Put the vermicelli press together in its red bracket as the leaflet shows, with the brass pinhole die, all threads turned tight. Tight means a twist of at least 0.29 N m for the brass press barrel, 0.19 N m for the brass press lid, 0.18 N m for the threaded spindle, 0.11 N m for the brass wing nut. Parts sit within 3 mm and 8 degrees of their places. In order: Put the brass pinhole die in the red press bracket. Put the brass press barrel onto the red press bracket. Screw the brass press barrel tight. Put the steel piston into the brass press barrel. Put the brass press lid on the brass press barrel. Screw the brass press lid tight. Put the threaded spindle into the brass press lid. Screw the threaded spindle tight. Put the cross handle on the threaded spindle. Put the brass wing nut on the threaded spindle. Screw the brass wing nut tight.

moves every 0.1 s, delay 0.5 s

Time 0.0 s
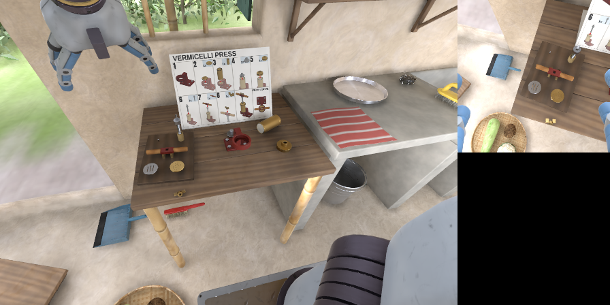C546 R443542346470579553588501548126t518426647i518574647m482574647r482426647e538469260

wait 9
R500503501
R502517504497502498500t500504500i500496500m500496500r500504500
R503533508493505496500t500507500i500493500m500493500r500507500
R504545512491506495500t500510500i500490500m500490500r500510500
R505550513490507495500t500510500i500490500m500490500r500510500
R505552514489507495500t500509500i500490500m500490500r500510500
R505553514489507495500t500507500i500489500m500489500r500511500
R505553514490507496500t500505500i500489500m500489500r500511500
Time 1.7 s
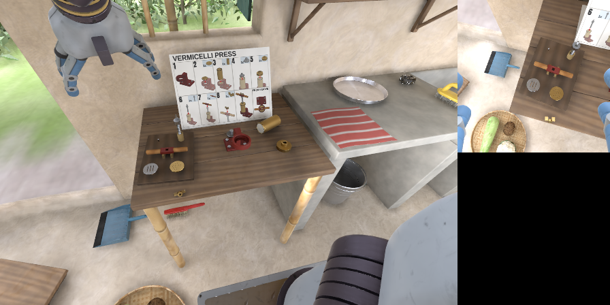C546 R444548347473581551589501546126t518428647i518571647m482571647r482429647e537469261

R505552513490507496500t500505500i500489500m500489500r500511500
R505552513489508496500t500506499i500489498m500489498r500511498
R505553514488508497500t500507500i500489494m500489494r500511494
R506553514489507497500t500508500i500489490m500489490r500511490
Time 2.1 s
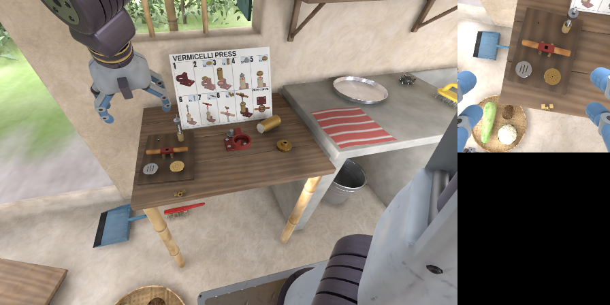C546 R447570353484590540593501536102t518441647i518559647m482559647r482441647e525471271

R506553514489507497500t500509498
R505553514489507498500t500509494i500496493m500496493r500504493
R505552514489507498500t500509491i500496494m500496494r500504494
R505544512490506498500t500508490i500497495m500497495r500503495
